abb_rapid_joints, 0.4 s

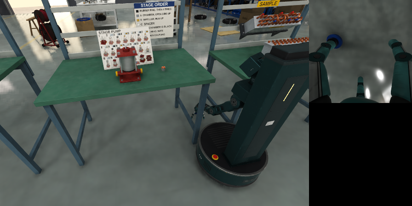R joints -3 33 39 -20 -34 -150, 603 6 33, 1 0 -100, -97 25 -1, 147, tips 0 -77 153, 73 42 153, -73 42 152. Torso joints 11. Base. Camera -656 761 1328, 78 -14 -62, -20 -98 -3
MoveAbsJ [-2.9,32.8,38.9,-19.7,-33.9,-150.1], vmax, fine, tool0;
g_MoveTo 146.9;
Set_thumb [0.0,-76.9,153.3];
Set_index [72.9,42.1,152.7];
Set_middle [-72.8,42.0,152.2];
Set_torso [11.5];
Set_base [0.0,0.0,0.0];

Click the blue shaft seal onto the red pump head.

MoveAbsJ [-2.9,32.1,41.2,-17.8,-37.7,-152.3], vmax, fine, tool0;
g_MoveTo 145.5;
Set_thumb [0.0,-74.2,154.0];
Set_index [72.3,41.8,153.1];
Set_middle [-72.3,41.8,152.5];
Set_base [0.2,0.0,0.0];
